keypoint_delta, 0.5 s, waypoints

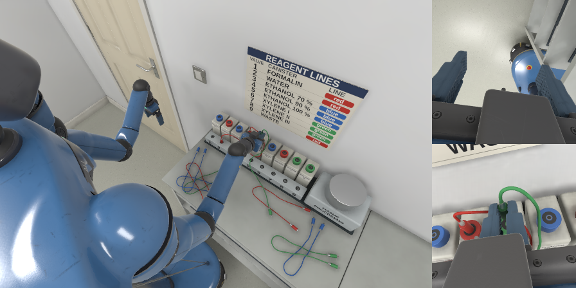R 164 857 638, 55 46 69, 78 0 -62, 12. L -397 903 816, 0 100 0, 78 0 -62, 94. Base. Camera 1065, -5 82 57, 100 6 0

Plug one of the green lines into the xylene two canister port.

R500518500509500493491500507 L500500500 B500500500
